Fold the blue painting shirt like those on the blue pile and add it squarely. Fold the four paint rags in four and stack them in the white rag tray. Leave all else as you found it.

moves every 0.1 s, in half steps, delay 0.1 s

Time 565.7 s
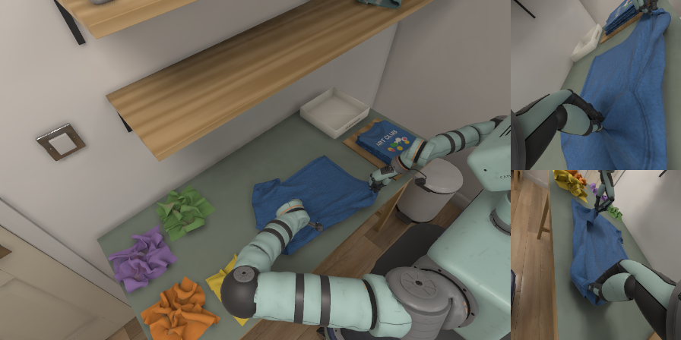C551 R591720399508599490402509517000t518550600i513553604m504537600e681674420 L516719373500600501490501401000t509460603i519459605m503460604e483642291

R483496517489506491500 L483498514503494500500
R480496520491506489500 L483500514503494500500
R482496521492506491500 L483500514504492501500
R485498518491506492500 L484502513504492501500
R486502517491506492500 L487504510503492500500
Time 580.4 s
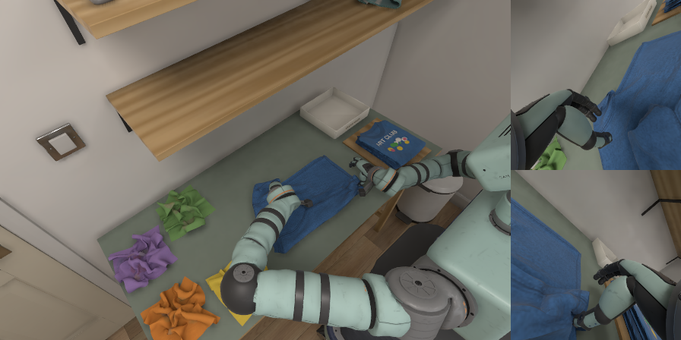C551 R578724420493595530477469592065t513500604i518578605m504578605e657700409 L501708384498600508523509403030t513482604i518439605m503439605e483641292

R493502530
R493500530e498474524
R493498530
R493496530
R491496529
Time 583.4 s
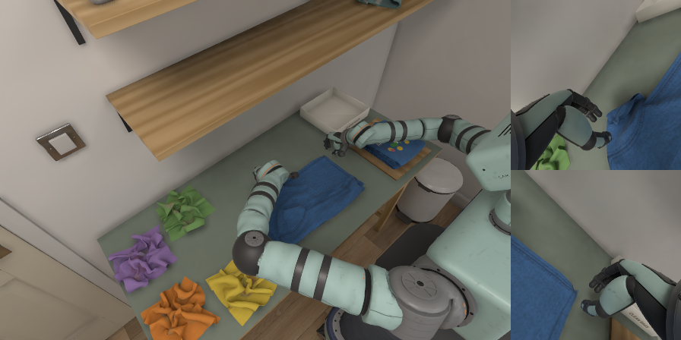C551 R557718446497600506448493585015t513528603i518554604m504557605e646677426 L489712405499600502549502413028t513481604i518440606m503440605e488645313

R479508506493490496500t499493502i500504501m500501501e477490502 L485518537494486498500
R481510505493490496500 L486522535494486498500
R482510506494490498500 L489524532495488496500
R485510503496492499500 L491522529495488496500
R487508500497494497500 L494518523496490499500
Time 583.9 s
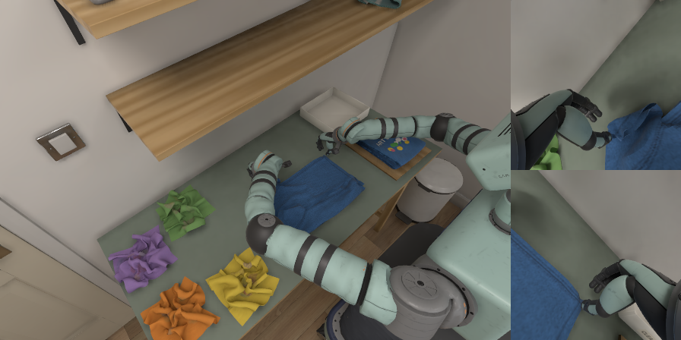C551 R551722448500600499440500580023t512522605i518557605m504558606e640675426 L485718414504600496559494420028t513481604i518440606m503440605e495651326

R493504499497494497500 L496512515497494500500
L499504504
R500496497
hold
L500498497
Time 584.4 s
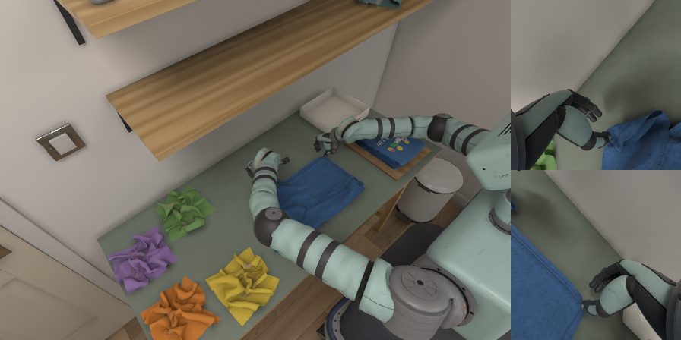C551 R550723448501600498438502578024t512521605i518557605m504558606e639675425 L484720417504600494562493421028t513481604i518440606m503440605e498652329

hold
hold
R501506498 L503506497
R503516500 L503518497
R503526500 L503530497
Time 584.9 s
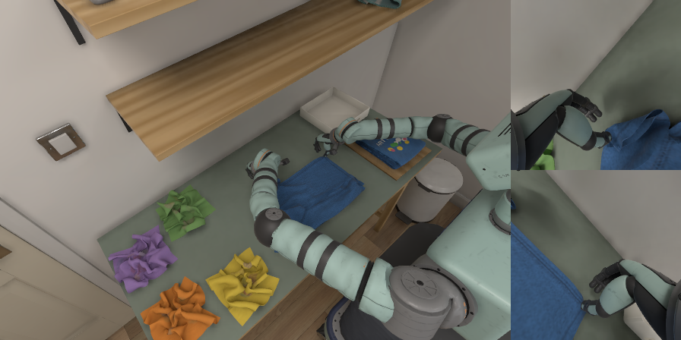C551 R550725448501600498438502578024t512521605i518557605m504558606e639676425 L484723416504600494562493422028t513481604i518440606m503440605e498654329

R500530500 L503536497
R500526500 L501534496e512518510
R503518500 L503522497
R504508498 L503508497
R503504497
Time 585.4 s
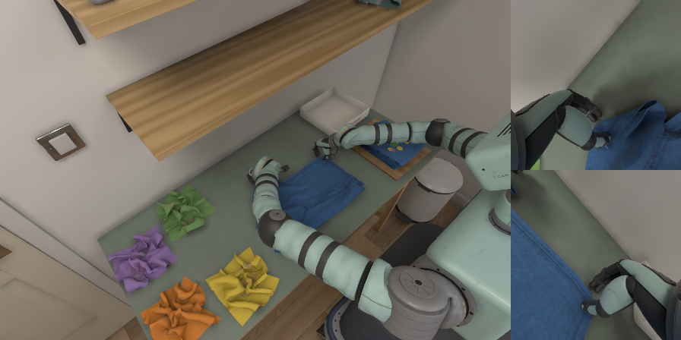C551 R550731448501600498438502578023t513522605i518557605m504558606e639679424 L484730416504600495562494421029t513481604i518440606m503440605e500658330

L503502497i500501499
hold
Rt500503500i500497500m500497500 Lt500498501i500505500m500502501
Rt500506500i500495500m500495500 Lt500497500m500504500
R503504497i500495500m500495500 L504500495t500496500i500505500m500505500
R503504497t500501500i500495500m500494500 L505502494t500495500i500507500m500505500
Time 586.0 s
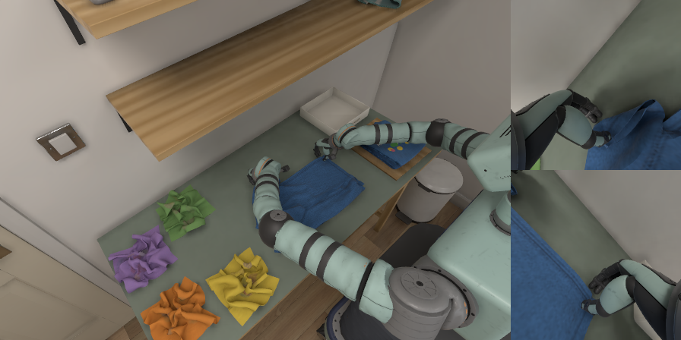C551 R550731448501600498438502578017t512523605i518553605m504554606e638679424 L484730416504600495562494421023t512479604i518443606m503443605e500658330

R504506498i500495500m500494500 Li500507499m500505500
R504506498i500495500m500494500 L502500494t501496500i500506499m500505500
R504504495i500494500m500494500 L502500494t501496500i500506500m500505500
R504504495i500494500m500494500 L504500495t500496500m500505500
R504504495i500494499m500494499 L504500495t500496500i500505500m500505500
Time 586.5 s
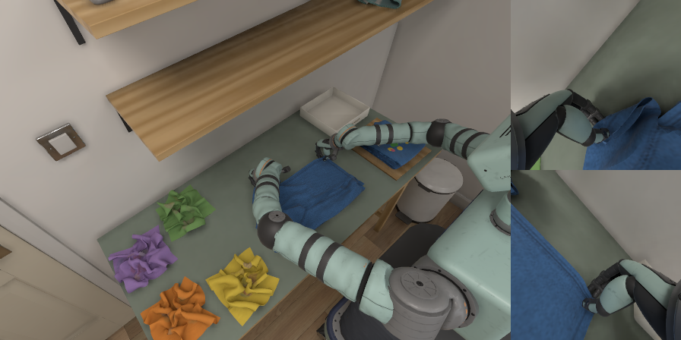C551 R551731448501600498438502578008t512525604i518546606m504545606e639679424 L485730415504600495562493421011t512474604i518451606m503451605e499657329

Ri500493499m500494499 L502500494t500495500i500507500m500505500
R504504495m500494500 L502500494t501495500i500507499m500505500
R504504495i500496499 Lt501494500i500507499m500506500
Rt501506499i499497499m500498499 Lt501494500i500507498m500506500
R504498495t502520493i498488495m500494496 L502494494t501498499m500506499
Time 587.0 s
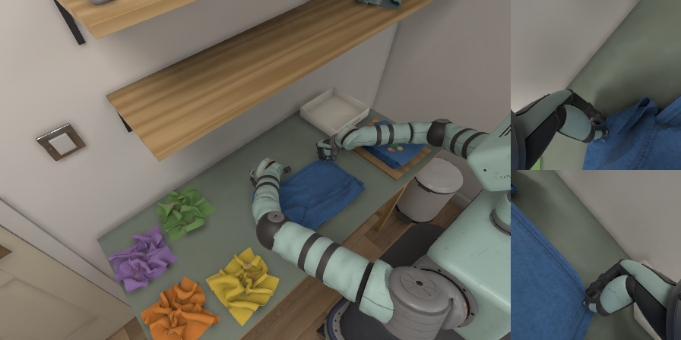C551 R551731447501600498438502578000t513526604i518540605m504539606e639679424 L486730415504600495562493422002t512472606i518457606m503457607e499657329

R505492494t504532485i497481489m501490493 L504486493t502483494i498511495m500506496
R504482495t505534483i497478487m501489493 L505476494t504469486i497519490m501511493
R505474494m502489493 L506466492t506460479i496524486m502513492
R506474492t505532482i496478486 L506468490t506461479
R505480494t505532482 L505476491i497524486m501514492
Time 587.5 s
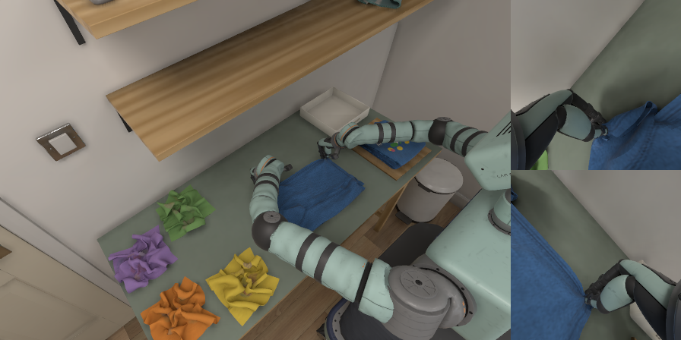C551 R552727446501600498438502578000t512531604i518539604m503537604e641678425 L487725413504600495562493421000t512469605i518459605m503458606e496653326

hold
Rt505532482
L503498500m501515491
hold
Rt505532482
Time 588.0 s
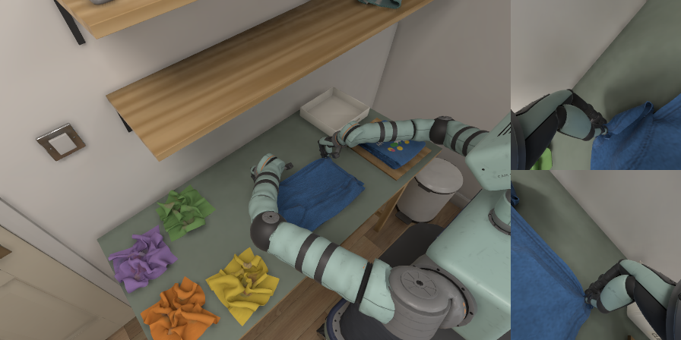C551 R552726446501600498438502578000t512532603i518539604m503537604e641678425 L487723413504600495562493421000t512469605i518459605m504458606e496652326

hold
R503496497 L502492494
R504492495503500503500 L505484491504500501500
R504488493506500505500 L509474486506502502500
R505486491508500506500 L512466479506504505500
R507486488512500507500 L518462473509504508500
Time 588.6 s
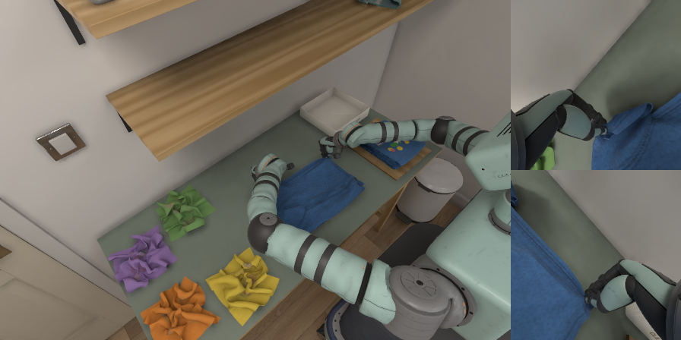C551 R553725445499600501438498578000t512532603i518539604m503537604e644678425 L488720411502600497561497421000t512469605i518459605m504458606e493649322

R510486488514500509500 L522462471512504507500
R512488486512500510500e518502500 L523470467510504506500
R510490485512500510500 L524482465509504505500
R510494485514500509500 L525492464508504506500
R513496485514500509500 L526496462506506505500
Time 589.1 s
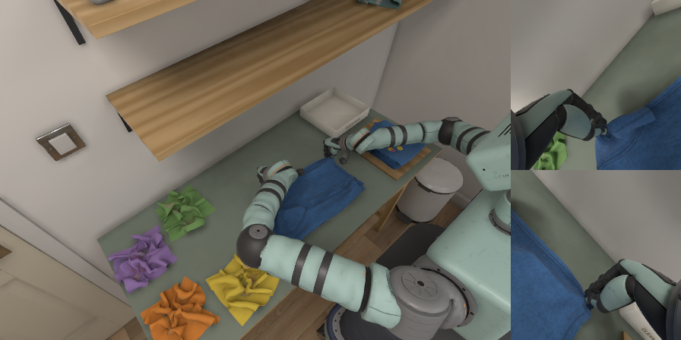C551 R555722442490599513439483577000t512532603i518539604m503537604e649680424 L494712403495600507557509419000t512469605i518459605m504458606e488646312

R514496483512500510500 L528498458505506504500e491498474
R513496482512500510500 L529498456506504502500e491498474
R514498480512500510500 L529498456506504502500
R514498480512502510500 L530500458505504504500
R514498480514502509500 L528500461503504503500
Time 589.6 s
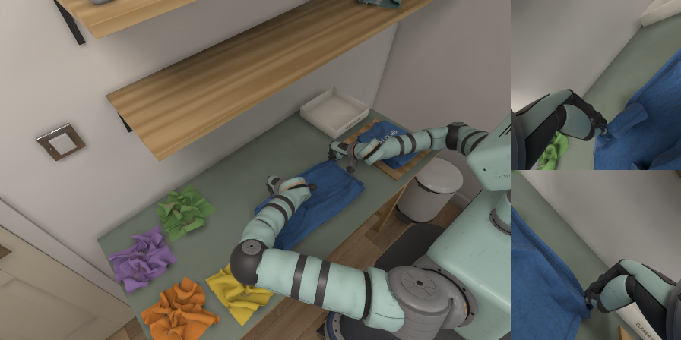C551 R558722438480595525441468574000t512532603i518539604m503537604e655685421 L501712392492599514553516417000t512469605i518459605m504458606e485647304

R515500482514500509500 L526506462502502501500
R515504482512500510500 L524512465502502501500
R514508480512500510500 L524522465502502501500
R514510480514500509500 L524526468502502501500
R514512483512500507500 L520528473502504501500e499520492
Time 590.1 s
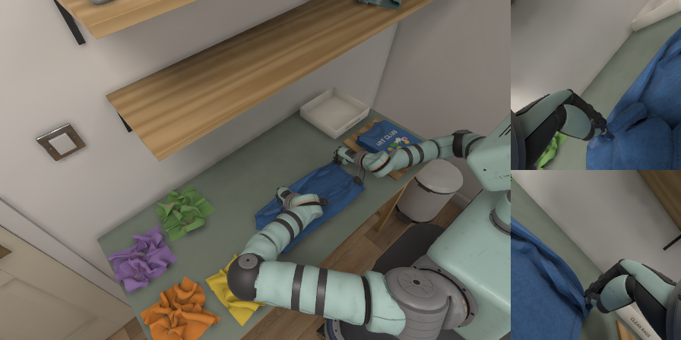C551 R562723434472589536445454570000t512532603i518538604m503537604e661690417 L508717383490598516551519416000t512469605i518459605m504458606e484651299

R511510483509500508500 L516526477e501516496
R509508486506500505500 L513520482502502501500e501518493
R506504492505500504500 L507512488e501512496
R503500497
L501498498
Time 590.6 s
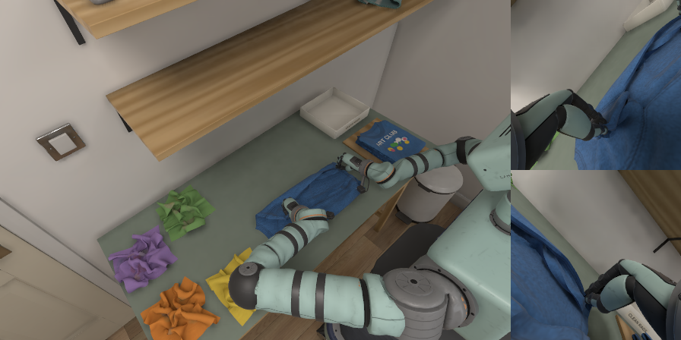C551 R564725431467585542448447567000t512532603i518538604m503537604e663693415 L512722378489598518549520415000t512469605i518459605m504458606e484655297

hold
hold
R504498495 L504498495
R505500494 L505500491
R508500491 L507502488
R510502488 L509504486
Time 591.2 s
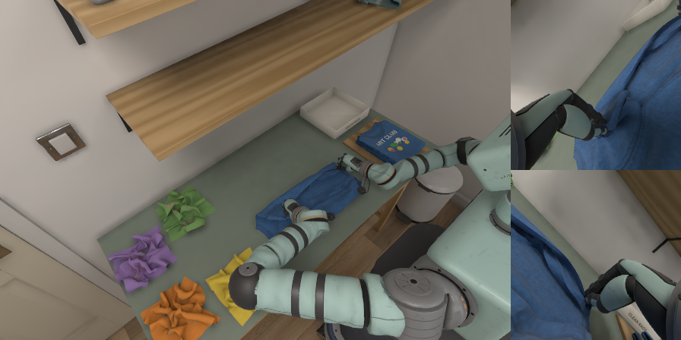C551 R564726430467585542448447567000t512532603i518538604m503537604e664693414 L512723377489598517549520415000t512469605i518459605m504458606e484655297

R512502486 L511504483
R512502486e506500500 L511504483
R512504486 L511506483
R510504488 L510506485
R508502491 L509502489
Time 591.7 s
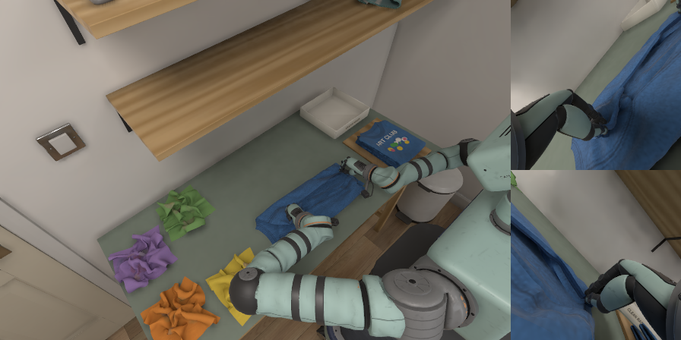C551 R567728427467585542448447567000t512532603i518538604m503537604e666694413 L515725373489598517549520415000t512469605i518459605m504458606e484658295

R506500492 L506500492
L504500495
hold
hold
hold
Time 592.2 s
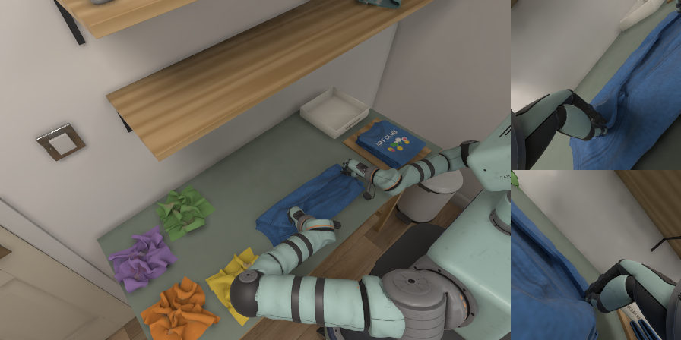C551 R568728426467585542448447567000t512532603i518538604m503537604e667695412 L516726372489598517549520415000t512469605i518459605m504458606e484659294

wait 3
R500496500494500495500 L501498498498500499500
R500496500486500491500 L503498497495500496500
R500496500479500485500 L501500498491500495500
R499496502474500478500e482478521 L501500498488500493500
R499496502471500478500t505532482 L501500498486500491500
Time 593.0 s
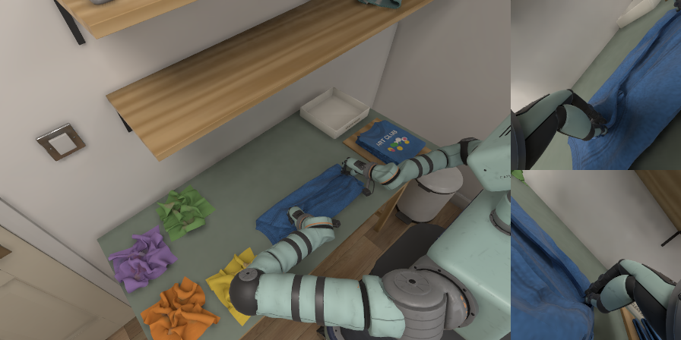C551 R568728426477593528442464573000t512532603i518538604m503537604e664692415 L516726372494599511550513414000t512469605i518460605m504458606e484657295

R500496500473500480500 L501500498487500494500
R500496500479500482500 L501500498488500495500
R500496500485500487500 L501498498493500496500
R501498498490500494500 L501498498497500497500
R501496498
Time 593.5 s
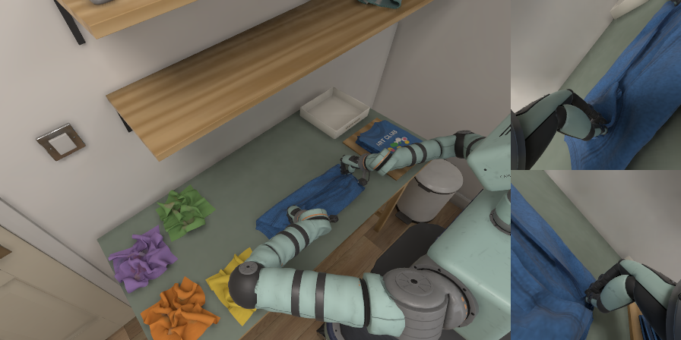C551 R568728426491599511439486578000t512533603i518538604m503537605e660688418 L516727372498600503550503414000t512469605i518460605m504458606e484654297

L501496498
hold
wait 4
R503496497497500497500
R503494497494500495500t504524488i498486491m501496496 L503496497t504471485i498516491m500508494
R503494497494500495500t501504498i500506501m500510501 Lt502493496i500496500m500493499
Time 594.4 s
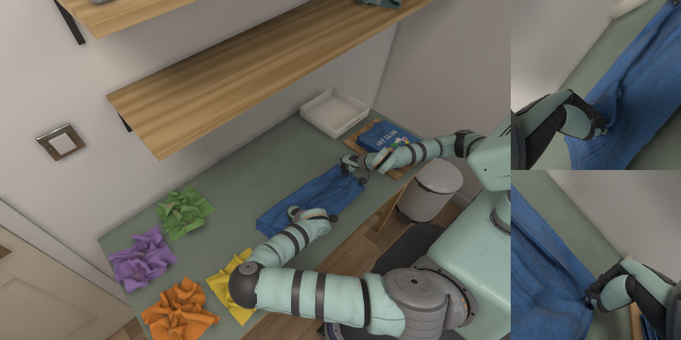C551 R568728426492599509439488578000t512533603i518539604m503537605e660688419 L516727372498600503550503414000t512469605i518460605m504458606e484654297

R503494497494500495500t500489501i500518501m500523502 L503496497t501510499i500483500m500484499e500494506
R503494497492500494500t500484501i500515500m499519501 L503494497t501514500i500482501
R503494497492500494500t501484502i499517500m499514500 Lt500516500i500482499m501486499
R503494497494500495500t500492501i500509500m500505499 L501496498t500508501i500492500m501493500
R503494497494500495500t500498500i500504500m500501499 L501496498m500497500
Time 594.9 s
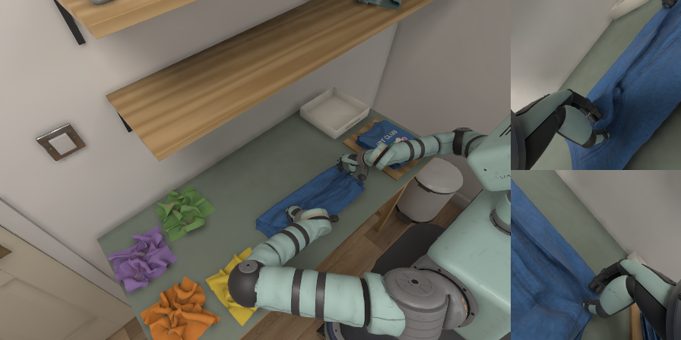C551 R569727425498600502438497579027t513519604i518558605m503559606e658686420 L517726371498600503550503413028t513481604i518440605m503441605e484653298

Re494490508
R501496498498500499500 L501496498t500499500i500501500
R500492500 L501488498
R501490498 L501480498
R501488498 L501470498
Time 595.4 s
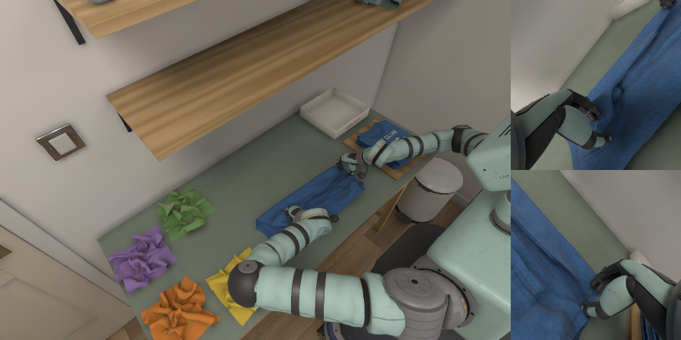C551 R569726425500600500438500579028t513519604i518560605m503560605e658685421 L517725371498600503550503414030t513482605i518439605m503439605e484652297

R501486498 L503462500
R501484498 L501460498
R501484498 L501462498
R501486498 L501468498
R501488498 L501476498
